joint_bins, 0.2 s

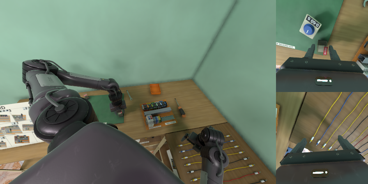R joints 0 -3 -15 103 -11 -104 25, 431 -102 59, 0 0 -100, 0 -100 0, 110. L joints 84 94 -120 118 -57 -16 -12, 281 410 57, 0 0 -100, 86 -51 0, 48. Torso joints 802. Base. Head 43 48. Camera 111 56 711, 49 45 -75, 68 -73 0

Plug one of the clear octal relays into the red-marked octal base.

128 128 128 128 128 128 128 255 128 128 128 128 128 128 128 19 128 128 128 128 128 128
